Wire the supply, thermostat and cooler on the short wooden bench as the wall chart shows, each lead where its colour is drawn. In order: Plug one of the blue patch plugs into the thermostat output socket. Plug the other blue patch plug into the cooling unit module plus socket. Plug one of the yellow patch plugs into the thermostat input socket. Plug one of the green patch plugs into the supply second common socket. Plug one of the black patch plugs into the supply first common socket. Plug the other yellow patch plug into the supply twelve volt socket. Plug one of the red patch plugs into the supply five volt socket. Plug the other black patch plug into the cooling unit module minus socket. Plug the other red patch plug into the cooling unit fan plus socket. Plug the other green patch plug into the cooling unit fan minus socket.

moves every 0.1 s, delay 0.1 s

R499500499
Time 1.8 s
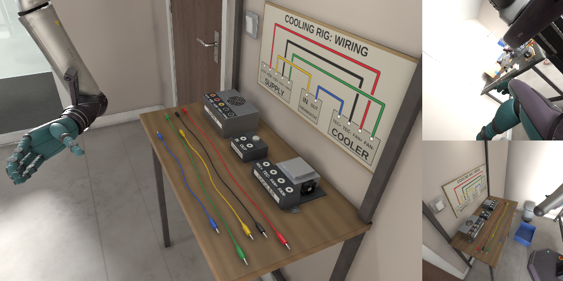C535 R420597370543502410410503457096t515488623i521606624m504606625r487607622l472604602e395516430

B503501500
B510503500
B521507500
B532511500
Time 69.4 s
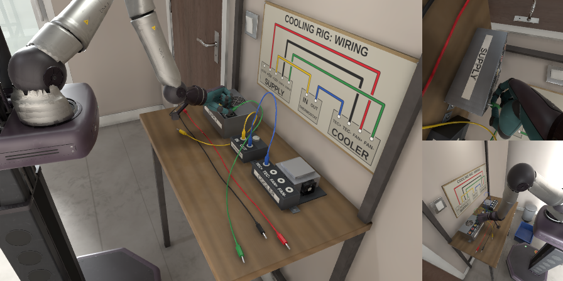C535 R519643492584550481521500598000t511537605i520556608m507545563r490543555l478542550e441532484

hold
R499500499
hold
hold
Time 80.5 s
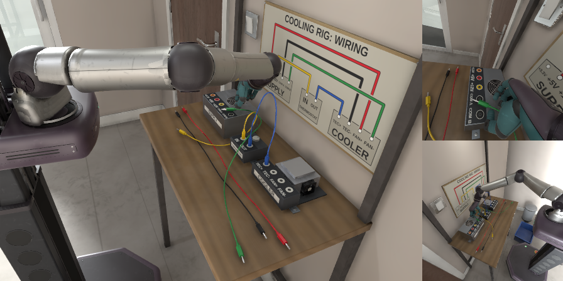C535 R521638497467595502506500600012t517528606i517567608m506543574r490540566l479539559e487564402

R487521508500495500500
R490519506
R494514502
R497510501t500505500i500495500
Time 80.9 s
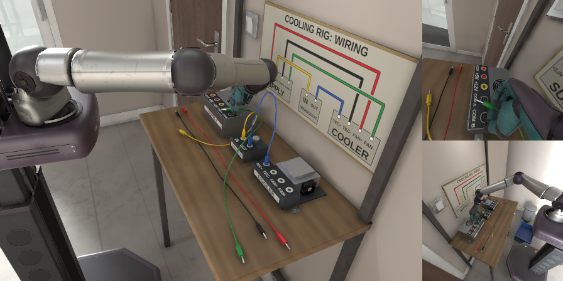C535 R518644499467594500502500600012t517528606i517567608m506543574r490540566l479539559e487567404

R499506500
R499503499i500495500
R499501499i500495500
Rt500501500i501495500
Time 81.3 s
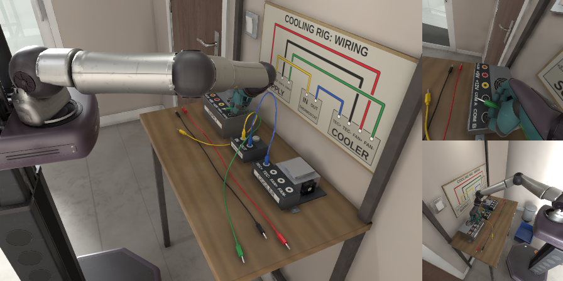C535 R518646500467595500502500600004t517533606i518561608m506543574r490540566l479539559e488569405

R499501499t500502500i500495500
Rt500503500i500499500
Rt500501499i500498499
Rt501504497i501495497m500500498r500501498l500501498
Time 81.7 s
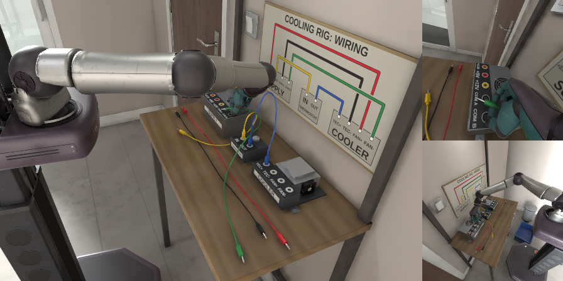C535 R518646500467595500502500600002t517534606i518558608m506543574r490540566l479539559e488569405

Rt501507496i502492495m500500497r500500497l501500497
Rm500500497l501500497
Rt500506498i501493498m500500497r500500497l501500497
Rt500503499i500496499m500500497r500500497
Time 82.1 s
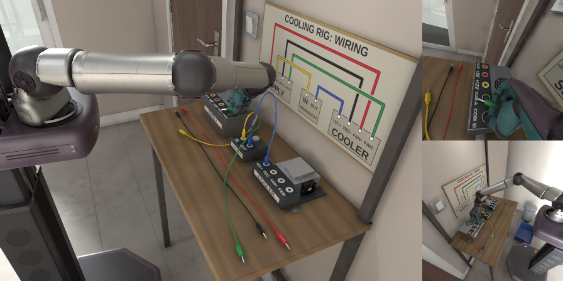C535 R518647499467595500502500600001t518535605i519557606m506543571r491540563l479539556e488569405

Rt500505498i500494498m500500497l500500498
R499500499t501509496i502491495m500500497r499500497l500500498
R499498498500500498500t501511495i502489494m500500497
R499494497500500494500t501512494i502487493m500500497r500501498l500501498
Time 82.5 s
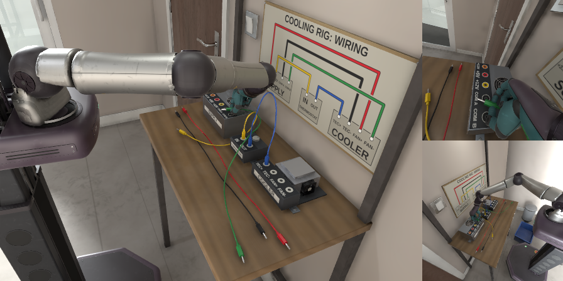C535 R518647499467595500502500600000t518535605i519557607m506543567r490540559l479539553e488569405

R499490496499501489500t502514493i503486492r500501498
R499487496498502483500t502510495i502490495m500501498
R498487495498503479500t501506497i500494497m500501498r500501498l500501499e492462488
R498487496498503477500e490458491
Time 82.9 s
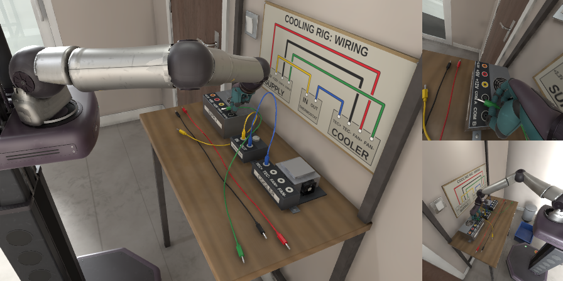C535 R518643498484599498504502600001t518535606i519556608m506544563r490541557l479540552e486559401

R497487495498503476500m500501499r500501499l500501499
R498487496498503476500r499502499
R497488496498503476500
R497488496498503476500
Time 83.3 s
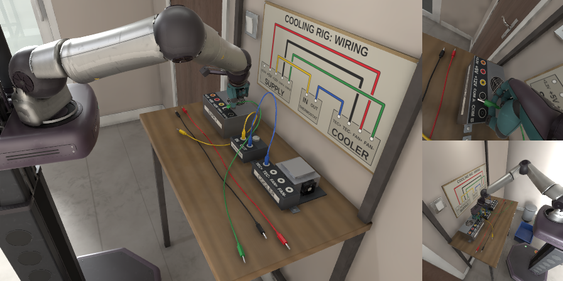C535 R519640497511599496508504600001t518535606i518557608m506545562r490543556l478541551e481542402

R497489496498502477500
R496490497498502480500
R496492497498501482500t501507496i502492495
R496491497498502483500t501509495i502491494e447452591
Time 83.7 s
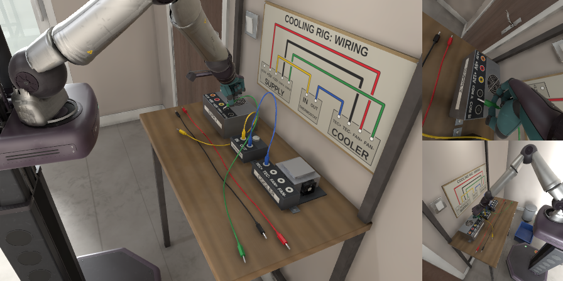C535 R519637496532594492511504599001t518535606i519557608m506545562r490543555l478541551e474525416

R498489497499502482500t501511494i502489493e445466587
R500487496499503480500t501513493i502487492e447479579
R501487495498503478500t502515492i503486491e449491572
R501489494497503476500t502516491i503485490e454500566
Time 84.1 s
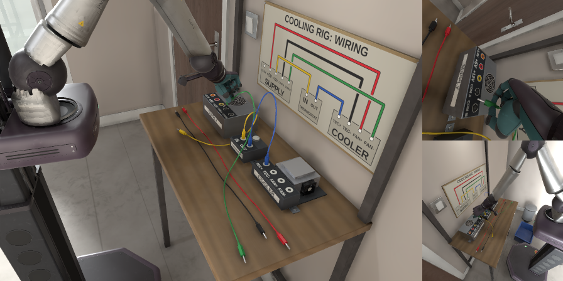C535 R519634495551586490514503599001t517535605i520556607m506545562r490543555l478541551e457511444

R501492493497504475500e460509560
R502497492497504475500t502517491i503484490
R502503493497504475500
R502508495497503477500
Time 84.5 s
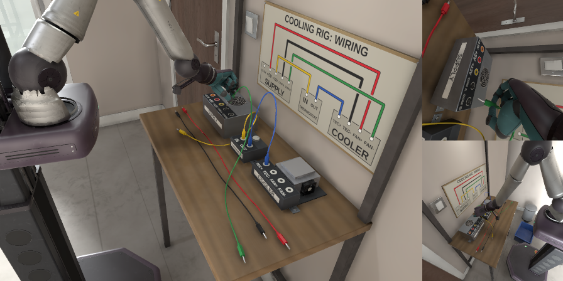C535 R520631494572568486519501598000t517535606i519556607m506545562r490543555l478541551e443512465

R501509497497502481500
R501507497498502486500
R500505498t502514493i503486492
R500504498t502510496i502490495l500501500
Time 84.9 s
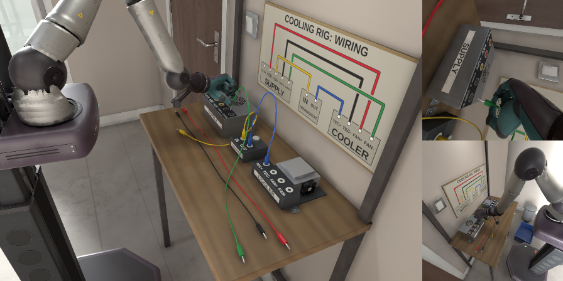C535 R521633493584552482521500598000t517535606i519556607m506545562r490543555l478541551e439522478

R499503499t502507497i502492496
R499503499
Rt501508496
hold
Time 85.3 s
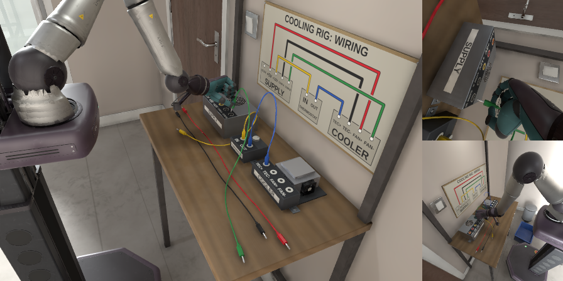C535 R521634493584550481522500598001t518535606i520556608m506545562r490543555l478542550e439524481

hold
R500502499
R500505499
R500507499
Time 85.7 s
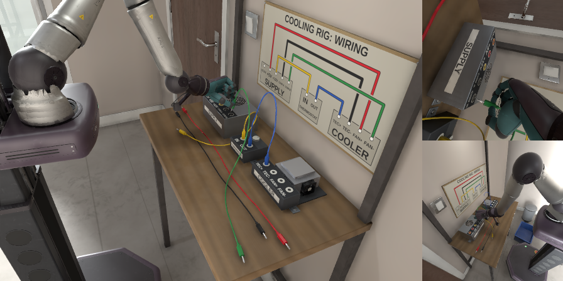C535 R521635493584550481522500598001t518535606i520556608m506545562r490543555l478542550e439525481

R500506499
R499505499
R499504498
R499503498
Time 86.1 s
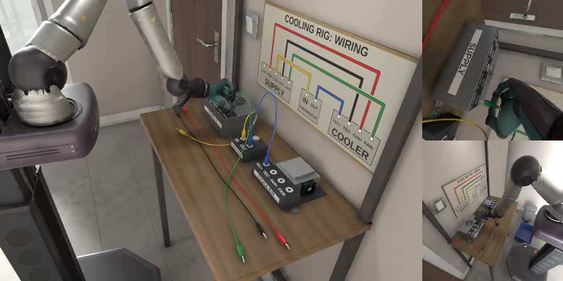C535 R521637493584550481522500598001t518535606i520556608m506545562r490543555l478542550e440527482

hold
hold
hold
Rt502510495i500490494
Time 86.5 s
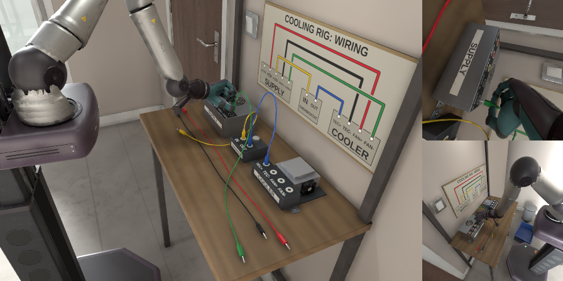C535 R521637493584550481522500598001t518535606i520556608m506545562r490543555l478542550e440527482

R498501499t502513494i501488493
R495501499t502512494i502489494
R492502499t502508496i501492496
R491503498t503510496i502491495
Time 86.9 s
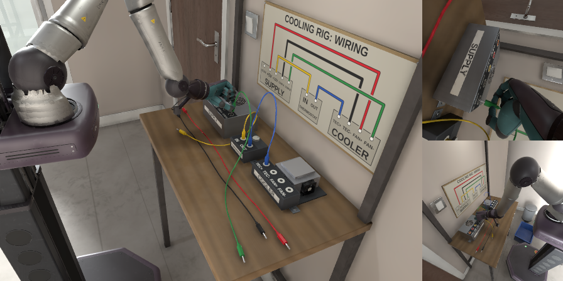C535 R521638493584550481522500598001t517535606i518556608m506545562r490543555l478542550e440527482

R493506498t503512494i502489493
R495509497t503513493i503487492
R497511497t503515492i503486491
R498511497t503517491i504484490
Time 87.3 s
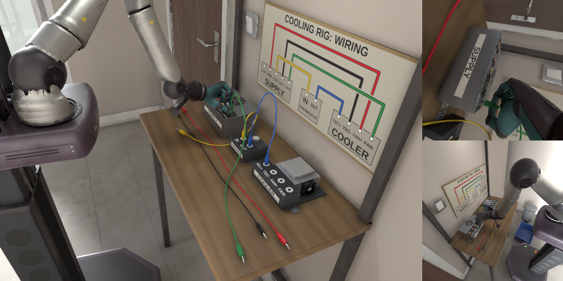C535 R519639493584550481522500598001t518535606i518556608m506545562r490543555l478542550e440528483

R498511496t503517490i504483489
R499512496
R498512496
R497510497
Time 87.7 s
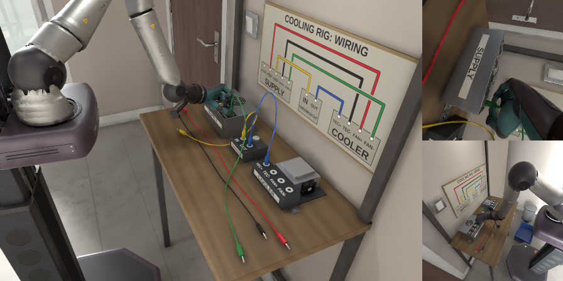C535 R519641492585550482522499598001t517535605i518557608m506545562r490543555l478542550e441531484

R497509498
R498509499
R499507500
R499504499
R499502499
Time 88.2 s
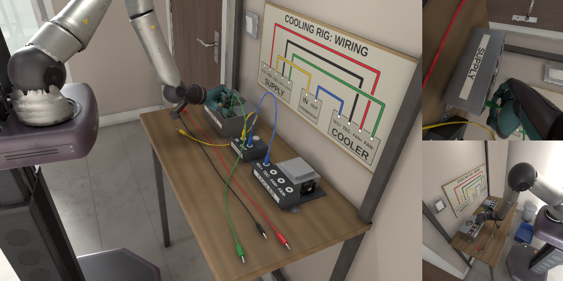C535 R519642493585550481522499598001t516535605i518557608m506545562r490543555l478542550e441531484

hold
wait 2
R498500499
R498499499
R498498499t503517491
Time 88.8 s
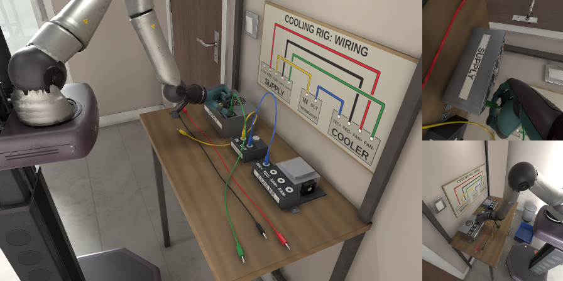C535 R519642493584550481522500598001t516535606i518556608m506545562r490543555l478542550e441531484

R498497499
hold
Rt502513493i503486491
R499498499
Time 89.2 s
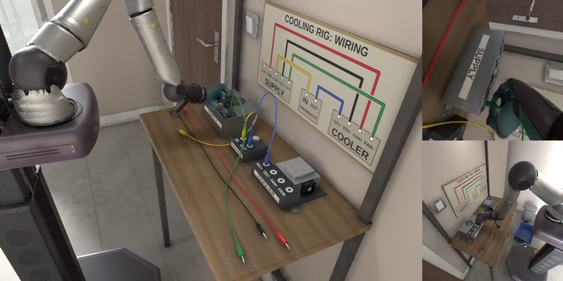C535 R519641493584550481522500598001t517535606i519557609m506545562r490543555l478542550e441530484

Rt502515491i503484489
Rt503517490i504483488
hold
Rt501509496i501491495
Rt501500500i501500500
Rt500498500i500502500
Rt500496500i500504500
Rt499492501i499510499m500499503r500499502l500499502
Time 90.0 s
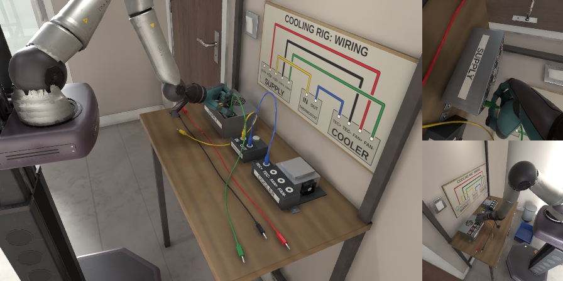C535 R519641493584550481522500598003t517533606i519559609m506545562r490543555l478542550e440530484

Rt500492502m500499506r501496504l500499503
Rt500498500i499504499m500500506r500499505l500499504
Rt501501499m500500506r500499503l501498505
Rm500500505r500501505l501498504
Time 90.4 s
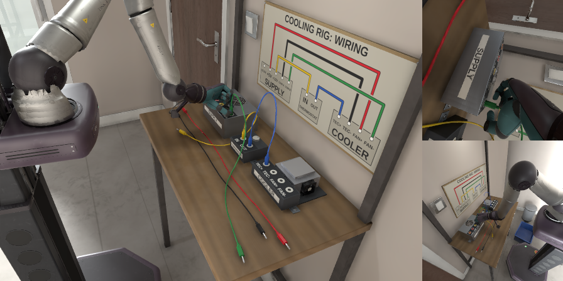C535 R519641493584550481522500598014t517527607i517567608m506544568r490541560l478541554e440530484

Rm500499505l501500502
R499499499l500500502
R497498499r500500502l500500502
R493496500
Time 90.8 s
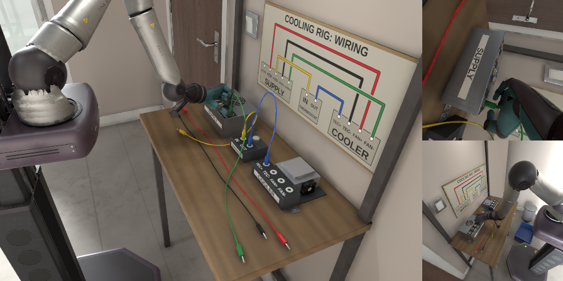C535 R519641493584550481522500598012t517528606i517566608m506543574r490541565l478540559e440530484

R486493502r500499501
R480490504501501501500r500499501l501499501
R476490507503503503500
R473492509506506507500
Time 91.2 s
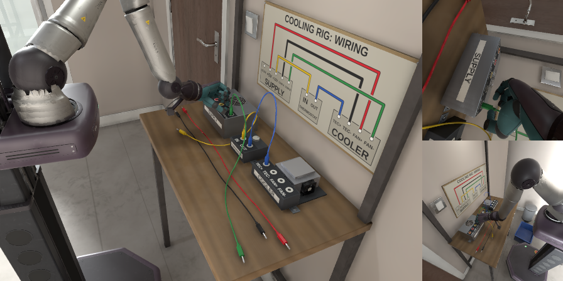C535 R514639494584551481522499598012t517528606i517566608m506543574r490540566l479539560e438528484

R474494511510509511500
R474496511513511514500
R474498512514513515500
R475500513514513515500
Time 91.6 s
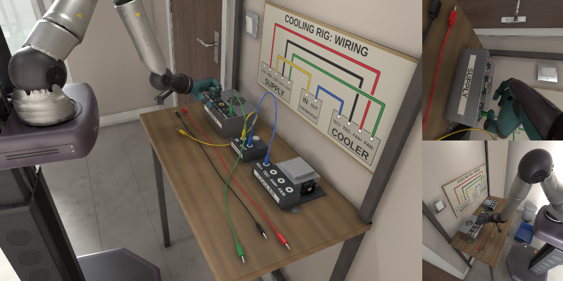C535 R504638498573565480535490593012t517528606i517566608m506543574r490540566l479539560e432520481

R475502513514513515500
R476503513514513516500
R476504513514513516500
R476504513514513516500
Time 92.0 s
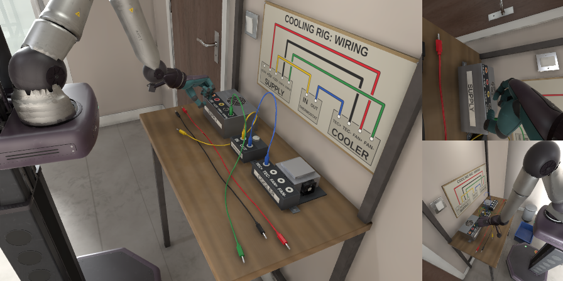C535 R496639503557580482551483585012t517528606i517566608m506543574r490540566l479539560e431516478

R476505513514513515500
R476505513514512515500
R477507512513512515500
R477508511513512516500
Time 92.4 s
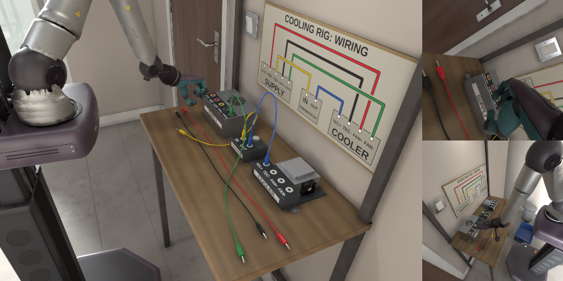C535 R488642508542590488564480574012t517528606i517566608m506543574r490540566l479539560e431515476

R478509511514513516500
R478511511514513515500
R478512510514513515500
R478514510514513515500
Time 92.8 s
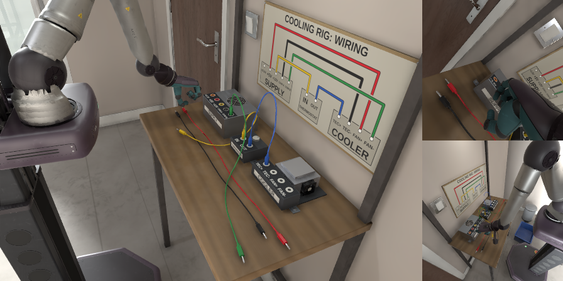C535 R480645513524597498577482561012t517528606i517566608m506543574r490540566l479539560e434515475

R479516509514513516500
R480517508514513516500
R481518507514512515500
R482518506514512515500
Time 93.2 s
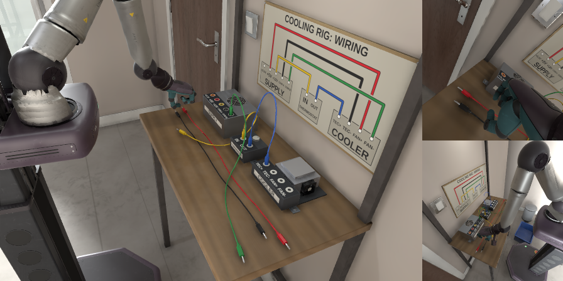C535 R472652517505599513589489544012t517528606i517566608m506543574r490540566l479539560e442519474

R484518506514513515500
R486516505513512514500
R489513504510509511500
R492508502507505507500
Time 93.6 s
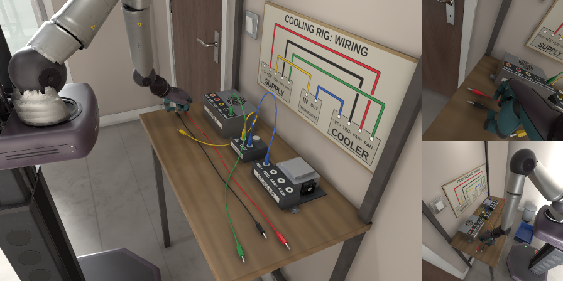C535 R467658520493596528595498530012t517528606i517566608m506543574r490540566l479539560e451525472

R495505501
hold
hold
hold
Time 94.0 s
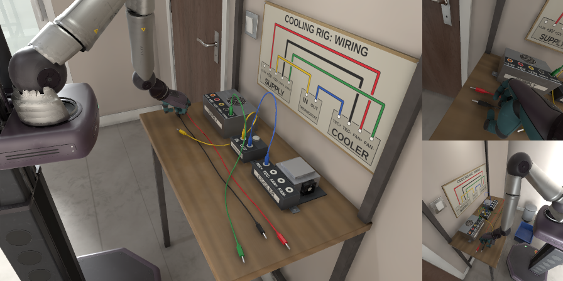C535 R465659521490594531596500528012t517528606i517566608m506543574r490540566l479539560e453527472

hold
R501507505
R502515511
R503521513
R502520510500501500500
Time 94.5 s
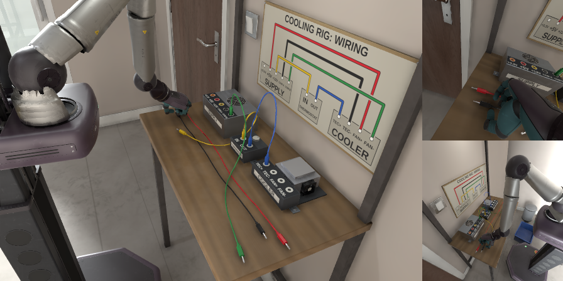C535 R466663524490595531596500528012t517528606i517566608m506543574r490540566l479539560e454531474

R501514505
R500509501t500505500i501495500
R500505500
R499503499i500495500
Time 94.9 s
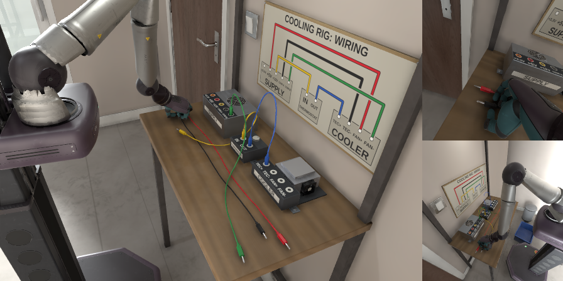C535 R467667525491595531596500527008t517530606i518564608m506543574r490540566l479539560e454534476

R499502499i500495500
Rt500501500i500495500
Rt500502500i501495500
Rt500503500i501495500
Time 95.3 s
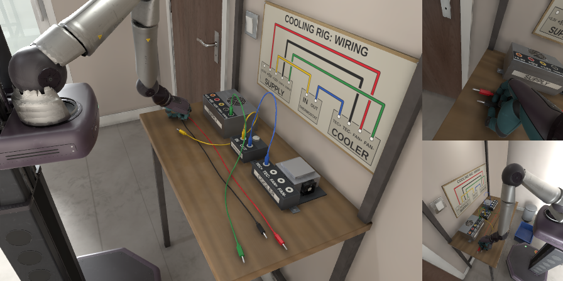C535 R467668525491594531596500527003t517533607i518559608m506543574r490540566l479539560e455535477

Rt500501499i500497499
Rt501505497i501494496m500500498r500500498l500501498
Rt501509495i502490494m500500497r500500497l501500497
Rm500500497r500500497l501500497
